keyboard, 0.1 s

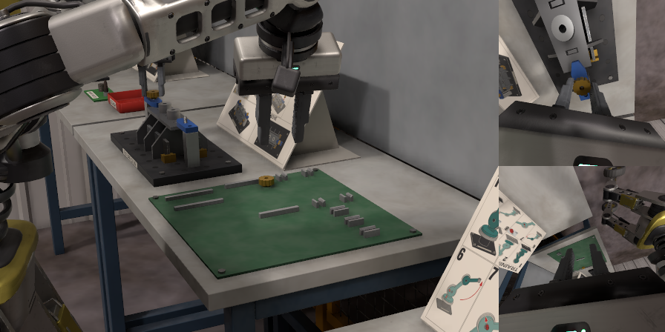R 27 266 925, -7 92 40, -99 -1 -16, 30. L -250 445 1938, 0 100 0, -99 0 11, 31. Base. Camera 1395, -1 32 95, 100 4 0

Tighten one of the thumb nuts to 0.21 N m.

L> e12 x31
